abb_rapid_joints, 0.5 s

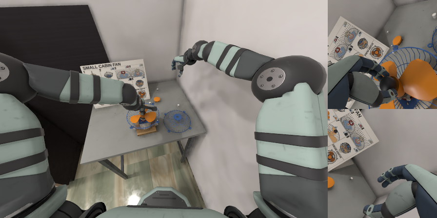R joints 132 3 22 61 1 -27 -26, 699 -59 300, 19 9 -98, 84 49 21, 48, tips 13 8 105, 20 69 105, 5 69 105, -9 34 55. L joints 136 18 44 114 51 9 4, 523 129 158, 1 1 -100, -99 -11 -1, 23, tips 13 -21 104, 20 -58 105, 5 -57 105, -8 -34 55. Torso joints 690. Base. Camera 134 1 620, 66 1 -75, 2 -100 0
T_ROB_R: MoveAbsJ [132.5,2.8,22.5,60.6,0.7,-27.5,-25.6], vmax, fine, tool0;
T_ROB_R: g_MoveTo 48.3;
T_ROB_R: Set_thumb [12.7,8.4,104.6];
T_ROB_R: Set_index [20.4,69.2,105.0];
T_ROB_R: Set_middle [5.2,69.4,105.3];
T_ROB_R: Set_ring [-8.8,33.8,55.3];
T_ROB_L: MoveAbsJ [136.2,18.4,44.4,114.3,51.3,8.7,4.4], vmax, fine, tool0;
T_ROB_L: g_MoveTo 23.4;
T_ROB_L: Set_thumb [13.5,-21.3,104.1];
T_ROB_L: Set_index [19.7,-57.7,105.0];
T_ROB_L: Set_middle [4.9,-56.9,105.3];
T_ROB_L: Set_ring [-8.3,-33.7,54.9];
Set_torso [689.6];
Set_base [0.0,0.0,0.0];

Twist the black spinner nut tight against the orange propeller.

T_ROB_R: MoveAbsJ [132.4,2.8,22.5,60.5,0.6,-27.5,-25.6], vmax, fine, tool0;
T_ROB_R: g_MoveTo 48.7;
T_ROB_R: Set_thumb [12.8,7.7,104.5];
T_ROB_R: Set_index [20.4,69.4,105.0];
T_ROB_R: Set_middle [5.2,69.5,105.3];
T_ROB_R: Set_ring [-8.8,33.8,55.4];
T_ROB_L: MoveAbsJ [132.7,35.1,37.7,104.1,19.0,-19.0,-71.2], vmax, fine, tool0;
T_ROB_L: g_MoveTo 6.7;
T_ROB_L: Set_thumb [12.6,-29.1,102.5];
T_ROB_L: Set_index [19.6,-54.3,104.0];
T_ROB_L: Set_middle [4.8,-51.6,103.7];
T_ROB_L: Set_ring [-8.3,-33.7,51.5];
Set_base [-0.1,-0.1,0.0];
